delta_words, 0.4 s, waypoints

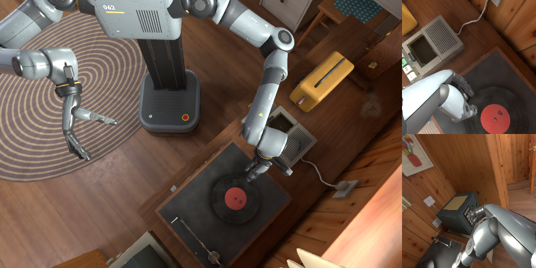R -276 670 177, 72 52 -45, -59 13 -80, 96, tips 17 -13 122, 29 106 124, 6 107 125, -18 107 121. L 183 917 102, -49 67 -56, -54 -74 -40, 20, tips 17 -28 124, 25 -65 124, 6 -65 124, -14 -65 121. Camera 1060, 0 96 28, 100 0 0

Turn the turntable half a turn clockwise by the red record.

R right 0 L left 48 up 9 near 21 tipnear 5 cw 14 tipright 9 open 1t500500499i500500501m500500500r500500500
